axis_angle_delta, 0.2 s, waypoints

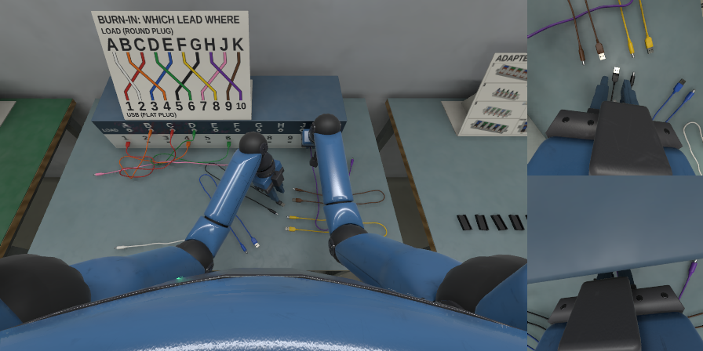R 623 -174 57, 39 0 -92, 0 -100 0, 13. L 423 -44 62, -20 -32 -93, -84 54 0, 26. Base. Head 0 62. Camera 97 0 803, 47 0 -88, 0 -100 0

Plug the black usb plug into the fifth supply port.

right position: -0.3 0.0 0.2; rotation: -0.13 0.98 -0.17 0.2; gripper: 0.0
left position: -0.5 -0.2 -1.7; rotation: -0.02 -1.00 0.02 0.1
base: 0.0 0.0 0.0
head: -0.1 0.0
